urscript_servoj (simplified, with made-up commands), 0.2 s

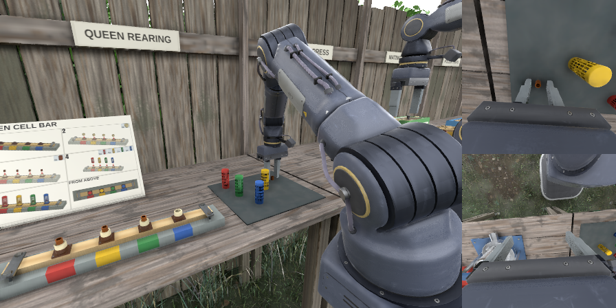R joints 18 -16 17 116 -16 80 1, 279 -282 265, 0 0 -100, 0 100 0, 110. L joints -21 62 0 72 -22 56 35, 549 4 19, -1 0 -100, 0 100 0, 32. Torso joints 523. Base. Camera -71 500 339, 85 -44 -28, -47 -88 -3
right: servoj([0.3134, -0.2818, 0.2887, 2.0181, -0.2751, 1.3885, 0.0153])
right: rq_move(0)
left: servoj([-0.3685, 1.0789, 0.0008, 1.2503, -0.3916, 0.9848, 0.6135])
left: rq_move(181)
set_torso([0.523])
set_base([0.000, 0.000, 0.0000])

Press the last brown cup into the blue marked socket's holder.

left: servoj([-0.3718, 1.0749, -0.0017, 1.2591, -0.3944, 0.9739, 0.6182])
left: rq_move(241)
